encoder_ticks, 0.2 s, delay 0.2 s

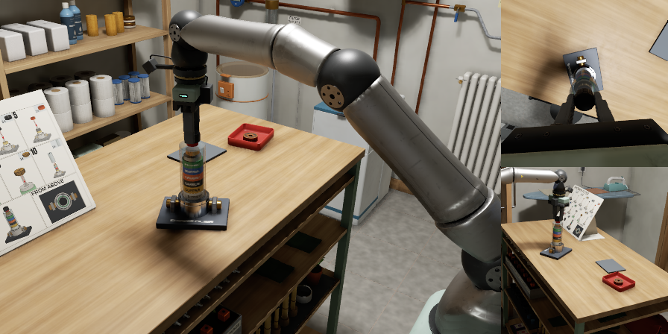R joints -15 42 -29 53 19 88 147, 675 23 211, 0 0 -100, 44 -90 0, 33. Torso joints 464. Camera 14 778 651, 49 -74 -46, -82 -57 3
1873,2531,1723,2657,2261,3047,3715,33,464

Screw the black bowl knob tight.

1890,2525,1763,2657,2234,3042,3524,43,464
